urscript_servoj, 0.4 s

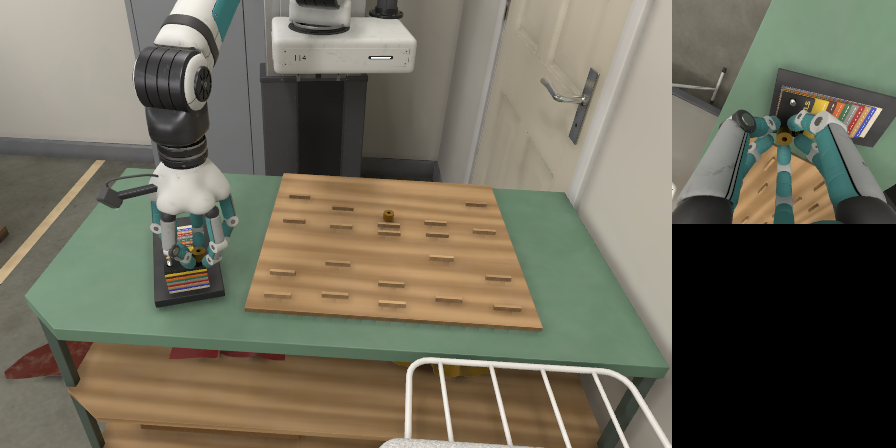R joints 19 58 60 0 62 -169, 716 -232 77, 0 0 -100, -86 51 0, 26, tips 0 -21 147, 20 -7 147, 12 17 146, -12 17 147, -21 -7 147. Torso joints 712. Base. Camera 1319 -119 540, -81 12 -57, 12 99 3
servoj([0.3397, 1.0079, 1.0504, -0.0029, 1.0848, -2.9467])
rq_move(213)
set_thumb([0.000, -0.021, 0.147])
set_index([0.020, -0.007, 0.147])
set_middle([0.012, 0.017, 0.146])
set_ring([-0.012, 0.017, 0.147])
set_little([-0.021, -0.007, 0.147])
set_torso([0.712])
set_base([0.000, 0.000, 0.0000])

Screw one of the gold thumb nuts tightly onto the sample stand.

servoj([0.3433, 1.0032, 1.0596, 0.0055, 1.0774, -2.9463])
rq_move(227)
set_thumb([0.000, -0.016, 0.147])
set_index([0.015, -0.005, 0.147])
set_middle([0.009, 0.013, 0.146])
set_ring([-0.009, 0.013, 0.147])
set_little([-0.015, -0.005, 0.147])
